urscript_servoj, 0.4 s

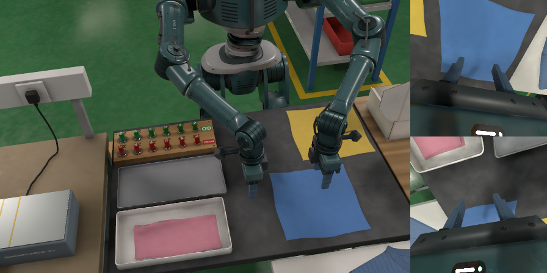R joints 86 9 -111 52 -80 71 -47, 581 -86 119, 0 0 -100, -100 1 0, 59. L joints 86 15 -110 55 -81 71 -51, 584 123 121, 0 0 -100, 100 -2 0, 60. Torso joints 499. Base. Camera 1316 -234 1097, -70 3 -72, 12 99 -7
servoj([1.4991, 0.1617, -1.9383, 0.9140, -1.3901, 1.2349, -0.8234]) # right
rq_move(117) # right
servoj([1.4990, 0.2585, -1.9161, 0.9680, -1.4170, 1.2321, -0.8952]) # left
rq_move(117) # left
set_torso([0.499])
set_base([0.000, 0.000, 0.0000])

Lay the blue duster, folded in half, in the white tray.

servoj([1.4992, 0.1606, -1.9384, 0.9133, -1.3902, 1.2353, -0.8230]) # right
servoj([1.4989, 0.2594, -1.9159, 0.9685, -1.4169, 1.2317, -0.8958]) # left
set_base([0.000, 0.015, -0.0014])
